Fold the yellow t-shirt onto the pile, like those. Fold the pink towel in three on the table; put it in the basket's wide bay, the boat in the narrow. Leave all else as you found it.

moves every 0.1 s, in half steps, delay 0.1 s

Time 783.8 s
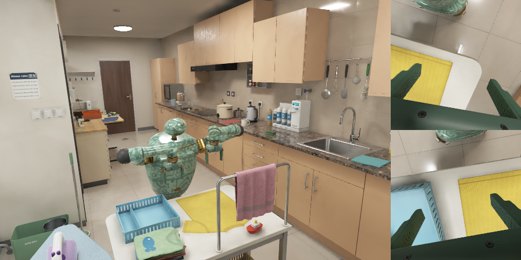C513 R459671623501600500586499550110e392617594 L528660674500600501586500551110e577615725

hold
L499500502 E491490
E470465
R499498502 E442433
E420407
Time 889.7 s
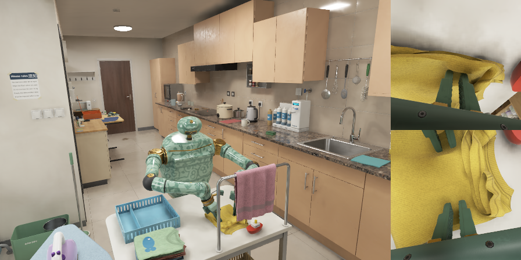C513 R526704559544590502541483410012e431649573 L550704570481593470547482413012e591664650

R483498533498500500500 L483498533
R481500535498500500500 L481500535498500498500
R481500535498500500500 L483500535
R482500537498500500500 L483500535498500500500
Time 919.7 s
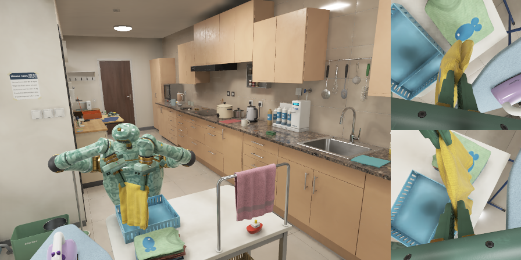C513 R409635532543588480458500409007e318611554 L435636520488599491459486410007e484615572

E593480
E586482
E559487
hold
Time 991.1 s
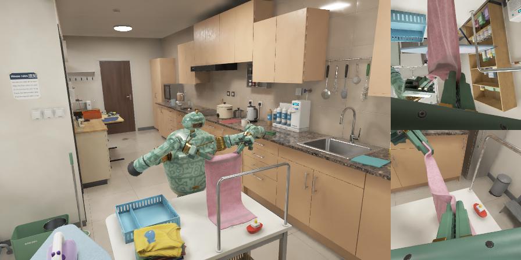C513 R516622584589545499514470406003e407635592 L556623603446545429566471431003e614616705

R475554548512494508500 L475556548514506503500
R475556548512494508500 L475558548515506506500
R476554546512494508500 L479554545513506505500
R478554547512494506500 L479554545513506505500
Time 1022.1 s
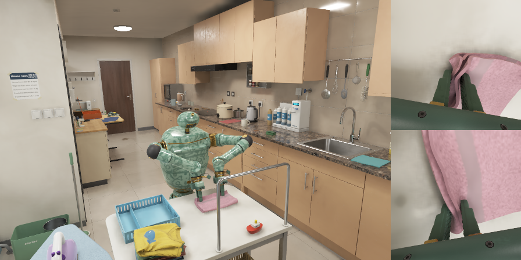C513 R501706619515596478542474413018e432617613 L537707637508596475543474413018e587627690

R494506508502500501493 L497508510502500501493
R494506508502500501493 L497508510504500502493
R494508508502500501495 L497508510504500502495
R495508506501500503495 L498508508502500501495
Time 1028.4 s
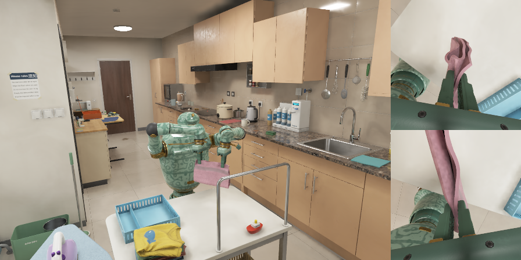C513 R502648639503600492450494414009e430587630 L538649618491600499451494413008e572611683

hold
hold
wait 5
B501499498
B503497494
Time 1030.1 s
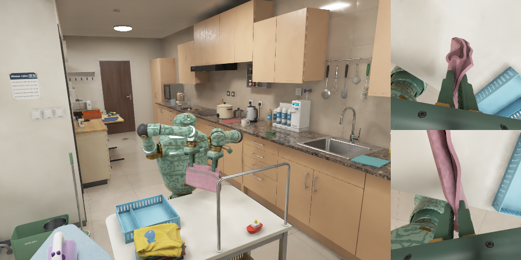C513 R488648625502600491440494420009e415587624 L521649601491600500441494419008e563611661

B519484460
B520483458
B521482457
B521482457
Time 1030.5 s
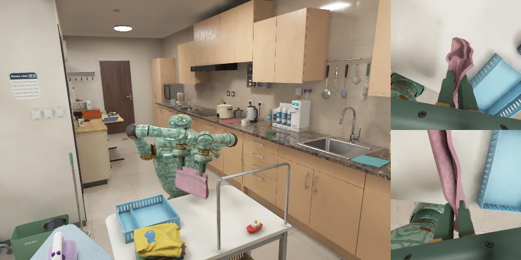C513 R472648613501600491431494428009e399587620 L502649585491600501432494427008e550611639

B521482456
B521482457
B521482457
B520483459
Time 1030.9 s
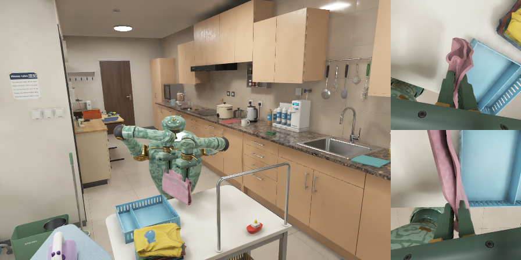C513 R452648601500600491423494437009e381587618 L478649570491600502423494436008e533611618

B519484461
B518485463
B516487466
B515488469
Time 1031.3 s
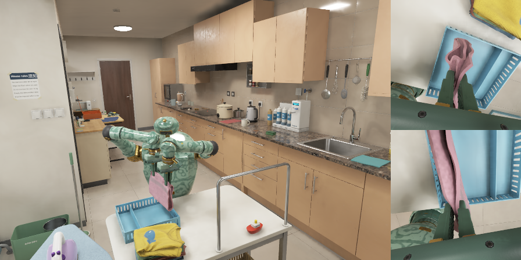C513 R433648593499600491416494447009e365587619 L455649559491600503416495446008e515611600

B513489473
B511491477
B509493482
B507494486
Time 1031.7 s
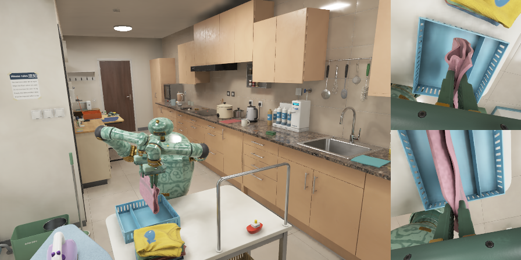C513 R419648589498600492411494454009e353587620 L438649553492600504412495453008e502611589

B505496490
hold
hold
hold
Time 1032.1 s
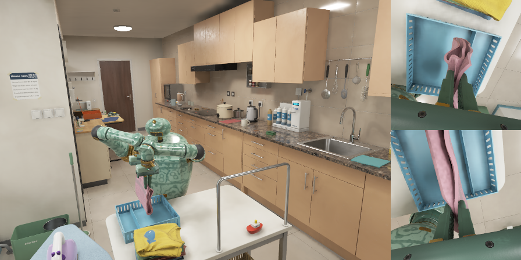C513 R414648588498600492410494457009e349587621 L432649551492600504411495455008e497611585

hold
hold
hold
hold
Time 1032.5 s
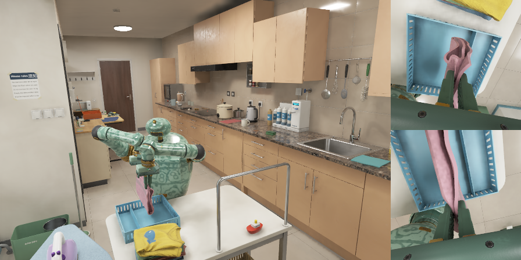C513 R414648588498600492410494456009e349587621 L432649551492600504411494455008e497611585

hold
hold
hold
hold
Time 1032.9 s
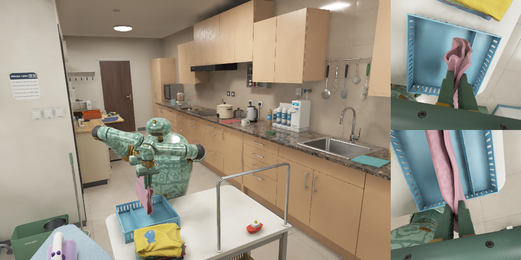C513 R414648588498600492410494456009e349587621 L432649551492600504411494455008e497611585

hold
hold
hold
hold
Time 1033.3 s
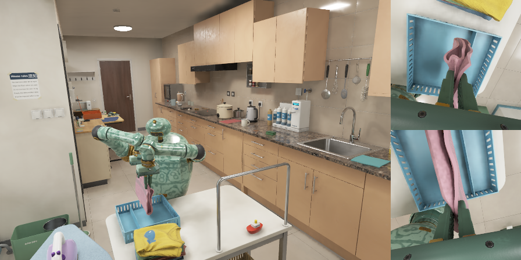C513 R414648588498600492410494456009e349587621 L432649551492600504411494455008e497611585

hold
hold
hold
hold
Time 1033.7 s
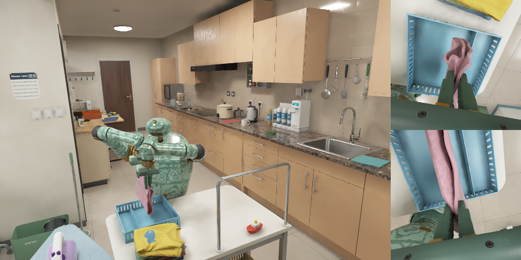C513 R414648588498600492410494456009e349587621 L432649551492600504411494455008e497611585

hold
hold
hold
hold
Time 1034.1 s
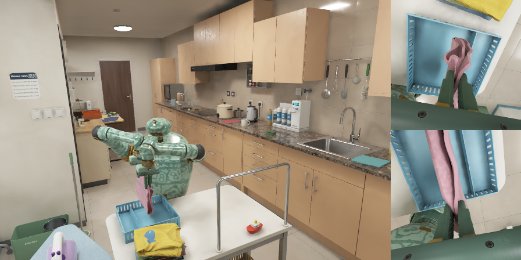C513 R414648588498600492410494456009e349587621 L432649551492600504411494455008e497611585

hold
hold
hold
hold
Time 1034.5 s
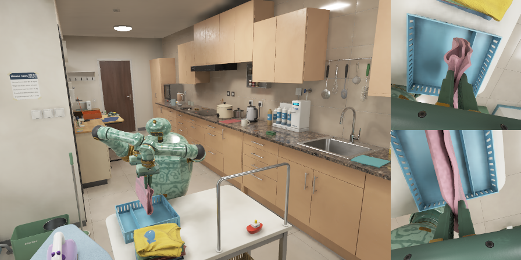C513 R414648588498600492410494456009e349587621 L432649551492600504411494455008e497611585

hold
hold
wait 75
R496506500 L496506500
R492512499 L492512497
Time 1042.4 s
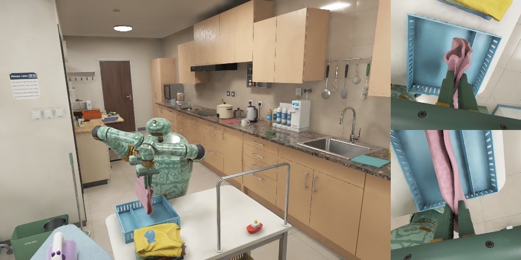C513 R414648588498600491410494456009e349587621 L432649551492600504411494455008e497611585

R490518497 L489518495
R489520495502500498500 L489518495500502498500
R487524495 L487522495
R485526496500502498500 L485526494
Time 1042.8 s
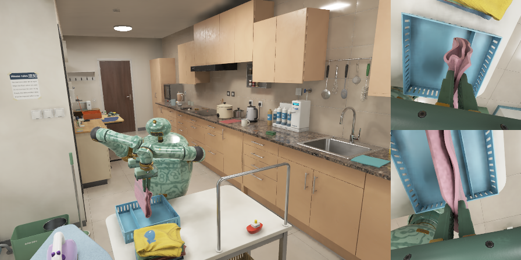C513 R412653587498600492410495456009e347589620 L430653550493600504411495456008e495613584

R485530496500502498500 L485530494500502498500
R487532495 L487532495
R487536495 L487536495
R487538495 L489538495500502500500
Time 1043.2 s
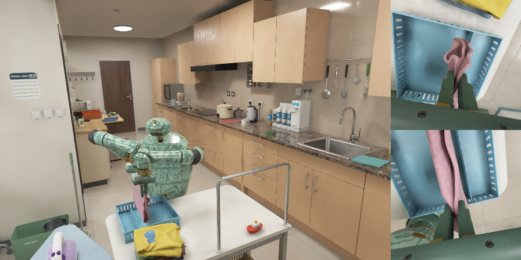C513 R409660585499600492410496456009e344593618 L427660549494600504410496456008e492617583

R487540495 L489540493
R490544497 L489542495
R492544499 L492544497
R496542500498502502500 L496542498496500504500
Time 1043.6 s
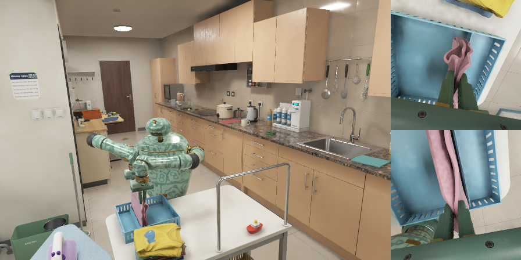C513 R407669584499600492410496456009e342597616 L425670547494600505410497456008e489623582

R507536505495502509500 L508538503493500511500
R519534512494502515500 L521534510492500515500
R530530515492502517500 L532532515492500517500
R532530519490502519500 L534530516492500519500
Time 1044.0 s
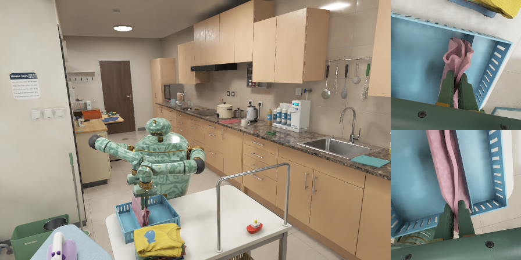C513 R409677585492599489411488457009e347599612 L427678549486599501411487456008e497630581

R534530520490502519500 L536528518490500519500
R539528522490500519500 L540526520490500519500
R539526522490500519500 L542528519492500517500e579532519
R536528520492500517500 L538528518492500517500
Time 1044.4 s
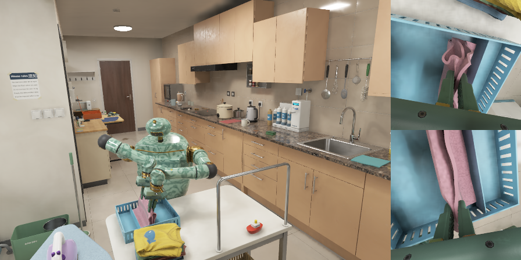C513 R417684589479596482413473459009e362598607 L435685552473596494414473457008e514638582

R532528519492502515500 L536528516492500515500
R530528517494502515500 L532528515492500515500
R526526515494500515500 L530528513492500515500
R523526511493500513500 L525526511493498513500
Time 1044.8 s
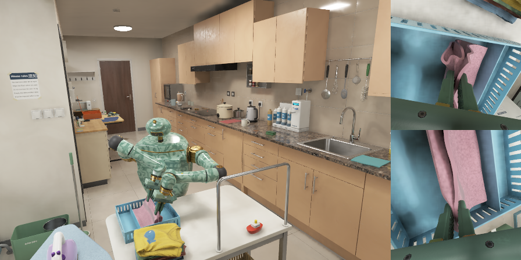C513 R424690592468592478416462461009e379600605 L442691556462592489417461459008e528645587

R519526512493500513500 L521526510493498511500
R515524510495500511500 L517524508495500509500
R511520509497500508500 L513520507495500509500
R509518505497500506500 L510518503
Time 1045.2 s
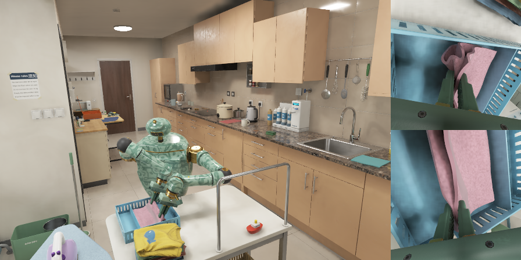C513 R428696594461589475419454463009e391603605 L446697558456589486420454460008e536651592

R507516505497500506500 L510518503497500506500
R507514505 L508514503497500506500
R504508504498500504500 L504506502
hold
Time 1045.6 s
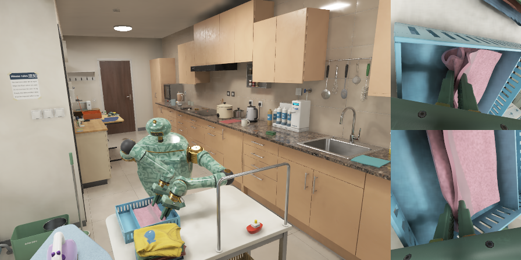C513 R430700595459587473421451463009e396606605 L448700559452587484422450461008e540655595

hold
hold
R498500502 L502502500
R500500504500500502510 L504504500498498500510
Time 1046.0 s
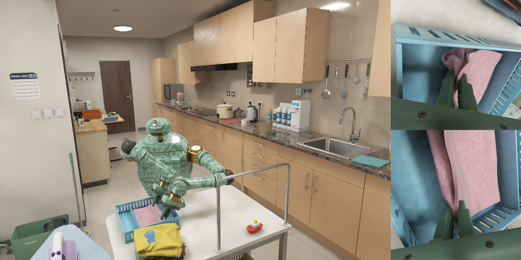C513 R430700595458587473421450463009e397607605 L448700559452587484422450461008e540655595

R502500504500500500507 L504502500500496500508
R505498506500500498506 L504498502500498498507
R505498506 L506496503
R507496505502500498505 L507496505502500498504
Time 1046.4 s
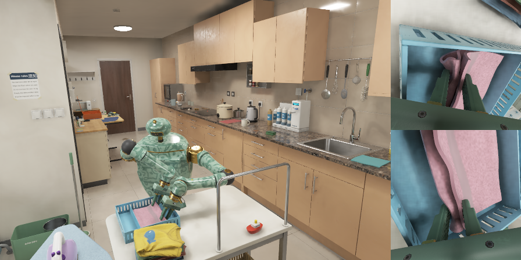C513 R431700596459587473421451463022e397607605 L449701559453587483423451460022e540655596

R509494505502500496500 L509494507502500496500
R509492505502500496500 L509494507503500494500
R511490505503500494500 L509490507503500494500
R513486507505500491500 L511486507503500492503
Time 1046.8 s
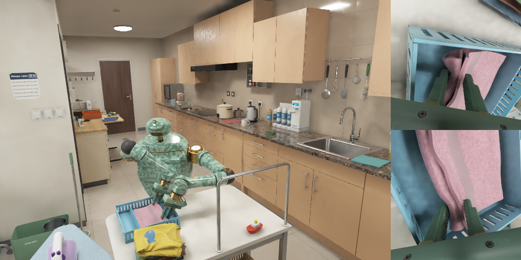C513 R432699597461588474420454463027e397606605 L451700560456589485421454459026e541653596

R513482507505500491500 L513480507505502491500
R511478507505500491504 L513478507505502489500
R509474505505500489500 L509476507507500489500
R506472503505500487504 L505472506507500487504
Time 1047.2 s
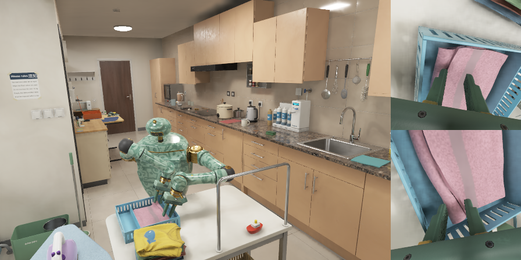C513 R435695598467592478417461461031e393605604 L453696561462592488418461459029e541649595

R504470504506500485500 L502468504508500485500
R502468504508500483500 L502466504508500483500
R502464502508500483500 L502462502508502483500
R500460502508498483503 L500458502508502483503
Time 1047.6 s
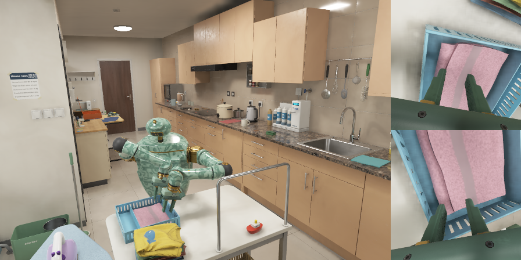C513 R436688598478596482413473459033e385603604 L454689562473596493414473457033e537643591

R500454502508498483500 L500454502508500483500
R500454502508500485500 L500454502508500485500
R500472502505500491500 L500470502505500489500
L500488502502500496500
